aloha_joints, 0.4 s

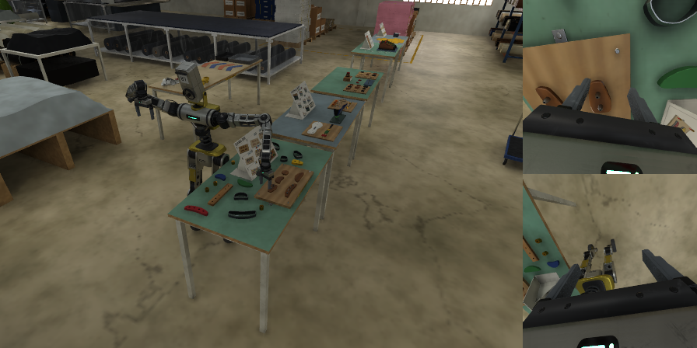R joints 129 47 -85 101 -55 115 -117, 348 -206 450, 0 0 -100, 0 -100 0, 110. L joints 59 107 -91 87 -79 60 -43, 216 629 73, 0 0 -100, -34 -94 0, 68. Torso joints 486. Base. Camera 1828 1383 1313, -75 -37 -54, -44 90 1
[1.031, 1.865, -1.592, 1.525, -1.376, 1.045, -0.742, 0.61, 2.244, 0.823, -1.488, 1.768, -0.961, 2.012, -2.035, 1.00, 0.486, 0.000, 0.000, 0.000]

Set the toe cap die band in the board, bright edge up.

[1.019, 1.695, -1.452, 1.705, -1.562, 1.135, -0.878, 0.61, 2.244, 0.823, -1.488, 1.768, -0.961, 2.011, -2.036, 1.00, 0.486, 0.000, 0.000, 0.000]
